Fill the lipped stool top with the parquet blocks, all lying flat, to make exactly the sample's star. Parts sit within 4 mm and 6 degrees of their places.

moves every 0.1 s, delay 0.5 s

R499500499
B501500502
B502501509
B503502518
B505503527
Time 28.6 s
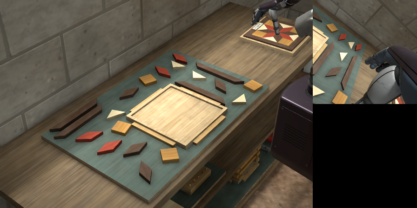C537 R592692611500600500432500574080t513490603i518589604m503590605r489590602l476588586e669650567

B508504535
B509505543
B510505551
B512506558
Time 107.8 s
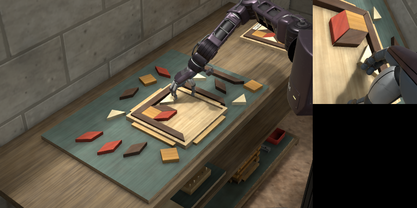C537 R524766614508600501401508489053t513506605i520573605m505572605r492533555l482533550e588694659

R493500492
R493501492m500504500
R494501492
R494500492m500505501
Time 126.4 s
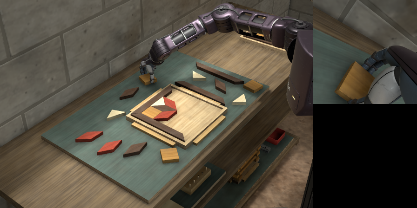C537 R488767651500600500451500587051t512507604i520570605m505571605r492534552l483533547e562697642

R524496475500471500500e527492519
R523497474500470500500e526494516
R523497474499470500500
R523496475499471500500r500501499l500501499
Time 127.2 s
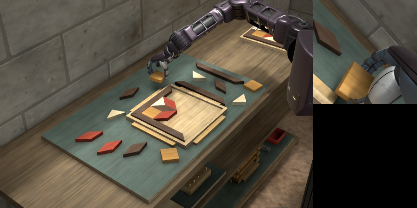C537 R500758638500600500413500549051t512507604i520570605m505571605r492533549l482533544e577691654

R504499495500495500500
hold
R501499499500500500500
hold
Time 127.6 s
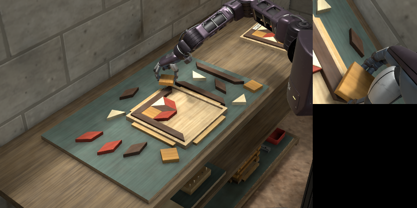C537 R508757630500600500401500515051t512507604i520570605m505571605r492534548l482534543e587691659

B501501499
B503505495
B506514487
B511524477
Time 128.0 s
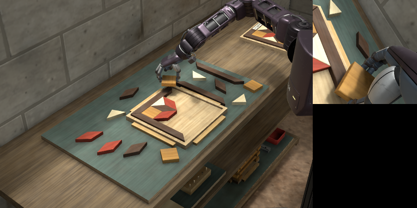C537 R509756629500600500401500510051t512507604i520570605m505571605r492535547l482535543e588691659

B516533467
B520541459
B524549452
B527554446
B529558441
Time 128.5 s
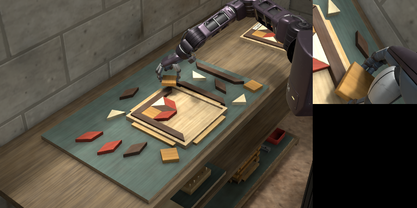C537 R510757629500600499401500512051t512507604i520570605m505571605r492535547l482535543e589691657

B531560439
B532561438
B531560439
B529558442
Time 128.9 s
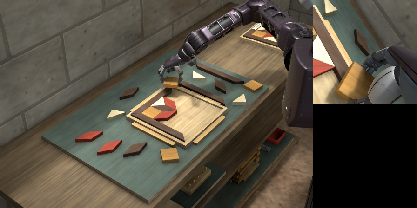C537 R512756625500600499403500524051t512507604i520570605m505571605r492535547l482535543e594691645

R500500500 B526553446
B524549450
B521542457
B518534465
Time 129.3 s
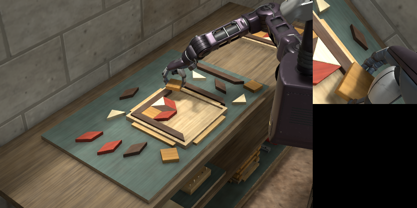C537 R515756620500600500410500543051t512507604i520570605m505571605r492535547l482535543e600691620

B518525468
B516515475
hold
hold
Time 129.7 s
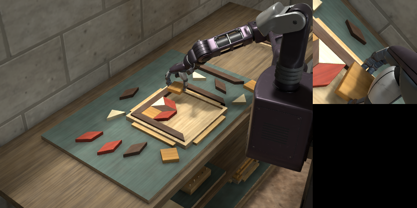C537 R516757615500600499417501556051t512507604i520570605m505571605r492535547l482535543e601691603

hold
hold
Rt502513499r499501500
hold
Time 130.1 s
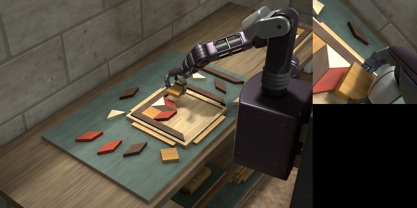C537 R516756610500600500420500560051t512507604i520570605m505571605r492535547l482535543e600691596

hold
hold
hold
hold
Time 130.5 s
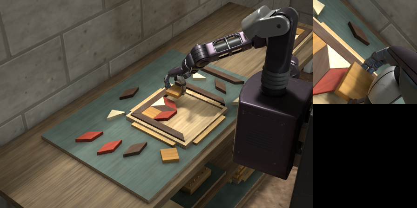C537 R516756610500600500419500559051t513507604i520570605m505571605r492535547l482535543e599691597

R502501499 B500500500
R505509507501502500500
R509517515501504500500
R506522517
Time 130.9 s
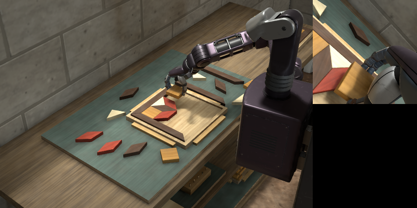C537 R516756610500600500419500559051t514507604i520570605m505571605r491536547l482535543e598691596

R503520509
R502512498
R501508495t500513499
R500506495
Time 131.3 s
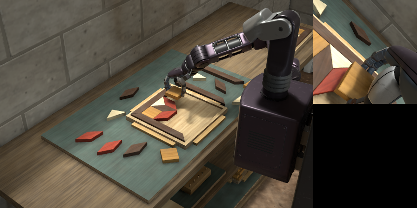C537 R516758610500600501420500560051t514507604i520570605m505571605r491536547l482535543e599692596

R499505497
R498503497
hold
R500500498
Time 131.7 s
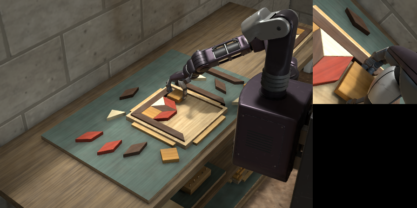C537 R517766615500600500421500562051t514507604i520570605m505571605r491536547l482535543e598693596

hold
hold
hold
hold
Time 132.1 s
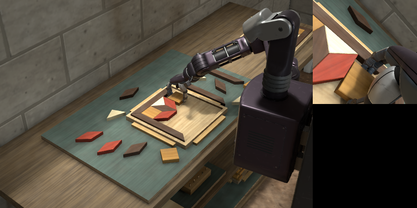C537 R517768614500600500421500562051t513507604i520570605m505571605r491536547l482535543e597694596

R500501497
hold
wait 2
Rt500507500i500496500m500497500
Rt501500500i500499500m500499500
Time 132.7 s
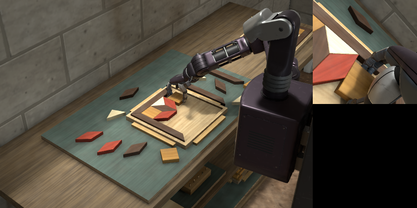C537 R517768614500600500421500562051t513507604i520570605m505571605r491536547l482535543e597694597

Rt500498500i500502500m500502500
Rt500496500i500504500m500504500
Ri500504500m500504500
Ri500503500
Rm500503500
Rm500503500
R501496499
R501490499m500503500
R508488492499500499500i500501500m500501500r500500501l500500501
R521491481498500497500m500499500r500499504l500498504
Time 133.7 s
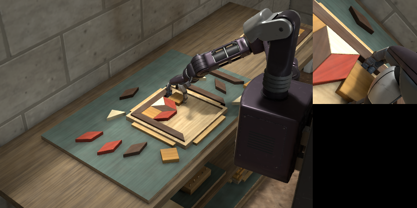C537 R517768614500600500421500562060t513502604i520575605m505574605r491536547l482535543e597694597

R531496473497500496500r500499503l500499503
R535499470496500496500t500501500r500499505l501498504
R527504476497500496500l501499503
R513509488r500499504
R501510498
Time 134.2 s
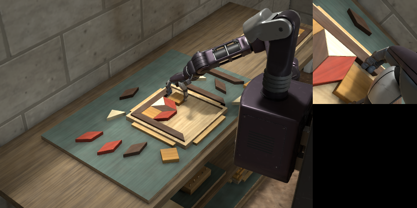C537 R519765612501600499421501562062t513502604i520576605m505577605r491536548l481535544e601693596

R493506503l500500501
R490501505
R490500505
R492500504m500501500
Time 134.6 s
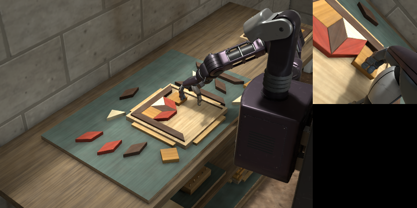C537 R531764603506600496422507562061t513502604i520576605m505576605r491534553l482533548e609693594

R495500502
R498500501
R499500500m500504500
R500500498m500505500
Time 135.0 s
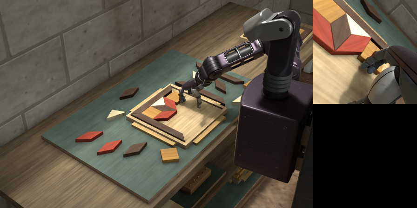C537 R529767604507600495422508562060t513503604i520576605m505575605r491534555l482533550e606694595

R503500496m500506500
R504497495m500507500
R504491496
R503489497m500501500
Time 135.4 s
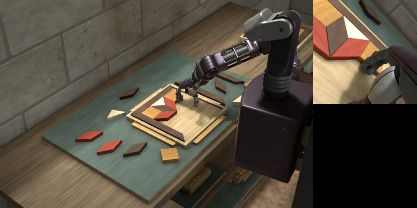C537 R527767606507600495422508562059t513503604i520576605m505572605r491534555l482533550e605694595

Rm500498500
Rm500497500
hold
hold
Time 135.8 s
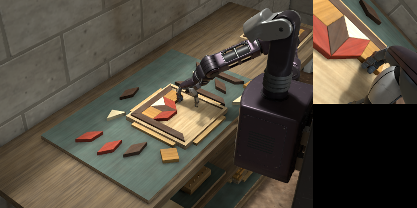C537 R528767605507600495422508562061t513503604i520576605m505577605r491534555l482533550e606694595

R513493501500507500500t500504500i500499500m500499500
R528487504500515501500t500509500i500496500m500496500r500500499l501500499
R544485507501523502500t500503500i500499500m500498500r501500500l501500500
R554488509502528502500t500498500i500499500r500500501
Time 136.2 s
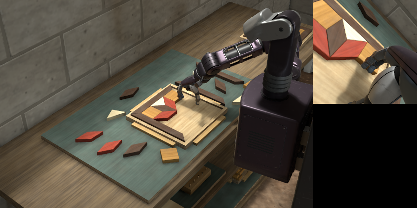C537 R528764605507600495422508562061t513503604i520576605m505576605r491534555l482533550e607693595

R558493511502530501500t500496500r500500501l500500501e541500478
R558498511502531500500e537502477
R557502510503531500500e533505477
R557505510503531500500
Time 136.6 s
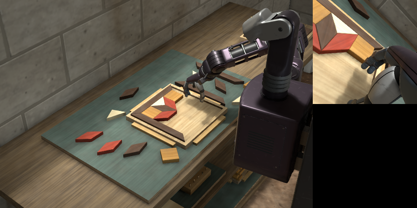C537 R536760606505600494431508572053t513508604i520574605m505574605r491534555l482533549e612692593

R551508509502527500500
R541509507502522499500
R529509505501516499500
R519507503501510499500
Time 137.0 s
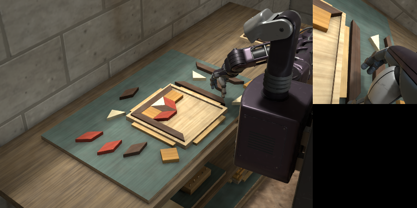C537 R559758612501600496468504595056t513505604i520574605m505574605r492534556l482533550e630692584

R509504500501505500500
R503502499
hold
hold
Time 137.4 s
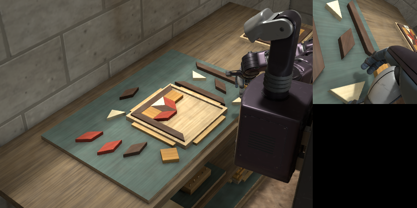C537 R580762616500600499506501600056t513505604i520574605m505574605r492534556l482533550e641693576

hold
hold
R500507498
R500515498e490497509
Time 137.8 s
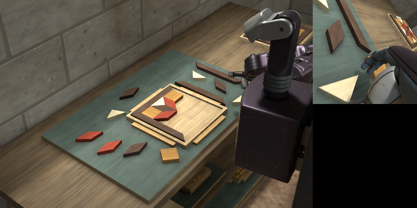C537 R582763617500600500511500599056t513505604i520574605m505574605r492534556l482533550e641693575

R500517499e489496510
R500514499
R500509498
R500506498
hold
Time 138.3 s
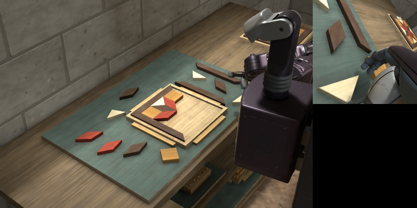C537 R582765616500600500511500599056t513505604i520574605m505574605r492534556l482533550e640693577

hold
hold
Rt500511500i500488500m500489500
Rt500505500i500498500m500498500r500500499
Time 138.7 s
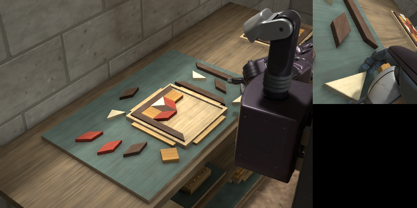C537 R582770617500600500510500599056t513505604i520574605m505574605r492534556l482533550e637692579

Rt500504500i500497500m500497500r501500500
Rt500499500m500495500r501500500
Ri499500500m500495500r500500501
Rm500495500r499500500
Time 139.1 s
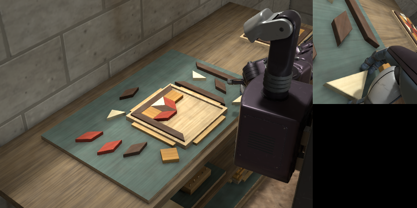C537 R582771617500600500510500599052t513507604i520572606m505572605r492534556l482533550e637692579

Rt500503500i500498500m501500500
Rt500507500i500496500m500499500r500500498l500500498
R500498498r500500497
R500494498t500506499m500497499l501500498
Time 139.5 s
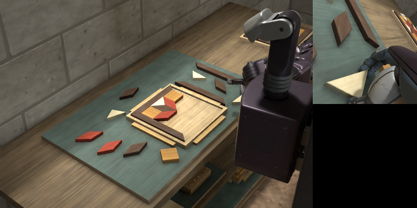C537 R582771617500600500510500599045t513510605i520569606m505567605r492534555l482533550e637692579

R501486499t501506499i499495499m500496499r500500498l501500498
R501477499r500500498
R495475495500496500500r500500498l500500498
R485481490500489500500i499495500
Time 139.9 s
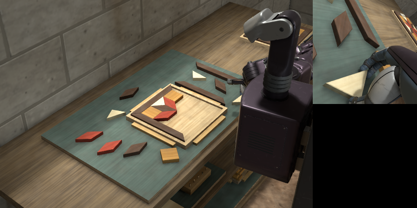C537 R582771617500600500510500599043t512511605i520568606m505565605r492534555l482533549e637692579

R473488484501481500500
R463491479501475500500
R457492475500471500500t500506500m501500500r500501499l500501499
R455494473500469500500
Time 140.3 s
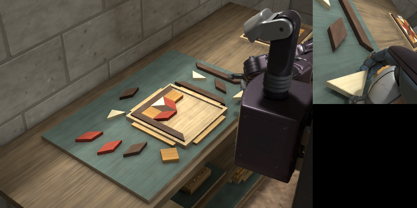C537 R582764617500600500510500599040t513513604i520568605m505562605r492534552l483533547e640692577

R455496473500469500500
R456497474500469500500
R456499474499469500500
R455500474499469501500
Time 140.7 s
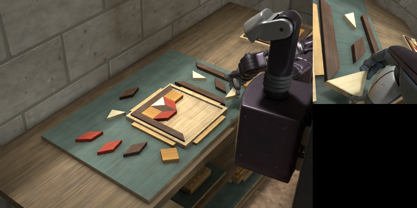C537 R567758608500600500476500597039t513513604i520567606m505562605r492534551l482533546e637691579

R455501474500470501500
R455502474500469501500
R455503474500469500500
R456505474500470500500
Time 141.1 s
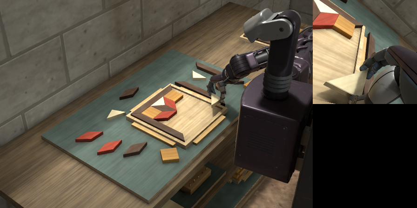C537 R551757599501600501440500580040t513513605i520568606m505562605r492534550l482534545e631691584

R459506475500472500500e461500513
R466506479500476501500
R474505484500481501500
R483505488500487500500
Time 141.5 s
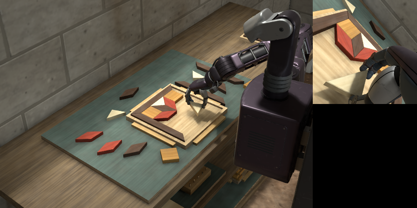C537 R530758587501600500409500541040t513513605i520568606m505562605r492534550l482534545e613693593

R490504493500493500500
hold
hold
R501500498
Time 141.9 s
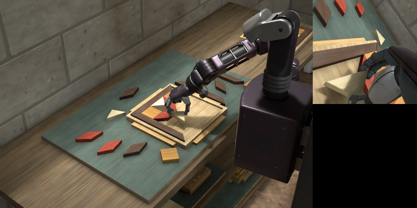C537 R515761579500600500400500506040t513513605i520568606m505562605r492534550l482534545e598693596

hold
R501503498
R502508498500501500500
R503512498
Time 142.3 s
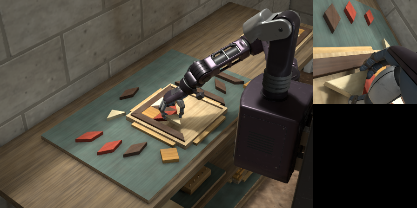C537 R512762578500600500400500500040t513513605i520568606m505562605r492534550l482534545e595694597

R502512498
R501509498
R501507498
R500504498
R500502498
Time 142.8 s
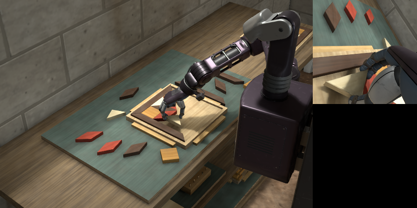C537 R512764578500600500400500501040t513513605i520568606m505562605r492534550l482534545e595695597

hold
hold
Rt500502500i500503500r500501499
Rt500504499
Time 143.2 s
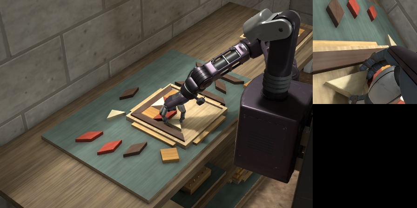C537 R513767578500600500400500501040t513513605i520568606m505562605r492534550l482534545e594696597

Rt500505499i500503500
Rt500506499i500503500
Ri499503500
hold
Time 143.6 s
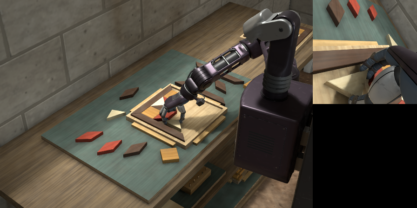C537 R513768578500600500400500501040t513513605i520568606m505563605r492534550l482534545e594696597

hold
hold
hold
Rt500499500i500498500
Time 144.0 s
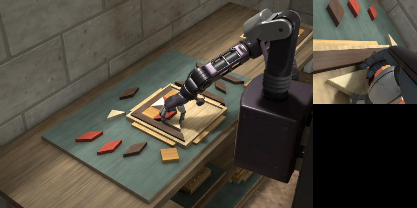C537 R513768578500600500400500501040t513516604i521574606m505563605r492535549l482534545e594696597

Rt500499500i500499500m500499500
Rt500498500i500502500m500502500
Rt500496500i500505500m500505500
Rt500496500i500506500m500506500
Rt500495500i500504500m500505500
Rt500497500
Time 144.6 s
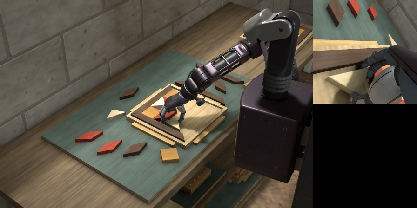C537 R513768578500600500400500501040t513516604i521574606m505563605r492535549l482534545e594696597

Ri500503500
R500496498
R500489498
R500488498
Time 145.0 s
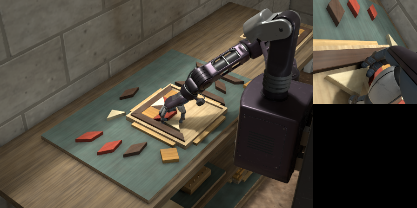C537 R513768578500600500400500501048t513512604i520578606m505568605r492535549l482534545e594696597

R501493498i501501499
R501498498t500497500i500497499m500502500r500500502l500500501
Ri500494499m500503500r500500503
Ri499492500
R508500497500499499500l500500501
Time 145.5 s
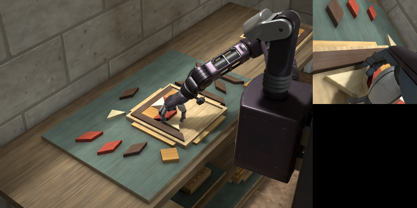C537 R513765578500600500400500501052t513510604i520581606m505569605r492535549l482534545e595695597

R522499495500495497500r500500502l500500501
R533499493500492495500l500500501
R538501492500491494500l500500501
R529505493500493495500r500500501l500500501
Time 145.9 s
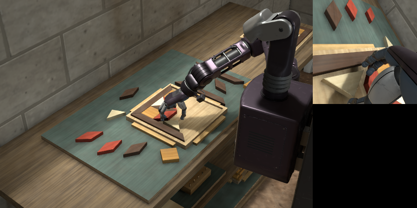C537 R513764578500600500400500501053t513508604i520578605m505571605r492535551l482534546e595695597

R514509496l500500501
R499510497r500499501l500500501
R490506497t500499500r500499502l501499502
R487501497l501499502
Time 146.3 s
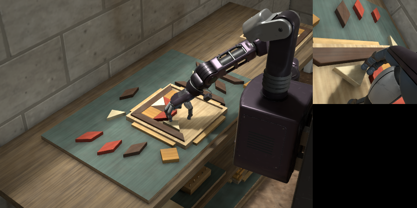C537 R521764577504600500400504495052t513507604i520572605m505572605r492535553l482534547e602694596

R489500497m500500501
R490500499
R491500501
R491501503m500504500
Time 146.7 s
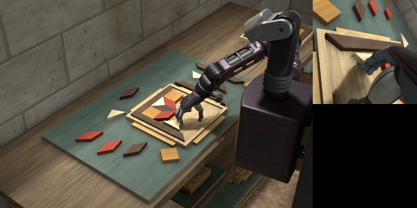C537 R527767575508600500401508489052t513507604i520572605m505572605r492535554l482534548e604694595

R492501504
R492500504m500506500
R491500505m500507501e492495502
R492500503m500507501e492497501
